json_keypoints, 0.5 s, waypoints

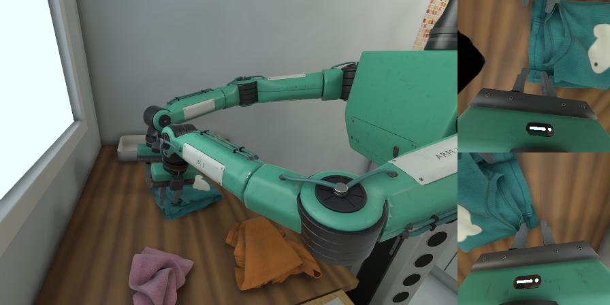R 777 -139 824, 9 12 -99, 94 31 13, 30. L 718 -26 829, 19 -16 -97, -93 -35 -12, 30. Base. Camera 642 512 1227, -15 -90 -41, -99 13 8
{"right": {"points": [766.0, -153.6, 942.7, 753.9, -147.1, 820.9, 800.7, -131.5, 827.2]}, "left": {"points": [695.5, -7.6, 945.3, 694.7, -35.2, 825.8, 741.6, -17.4, 832.1]}, "base": [0.0, 0.0, 0.000]}

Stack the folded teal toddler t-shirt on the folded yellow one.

{"right": {"points": [764.2, -154.7, 970.0, 729.3, -155.7, 850.0, 795.4, -133.3, 850.9]}, "left": {"points": [694.2, -7.9, 972.4, 670.3, -42.9, 854.7, 736.7, -19.3, 855.4]}, "base": [-0.1, 0.1, 0.000]}
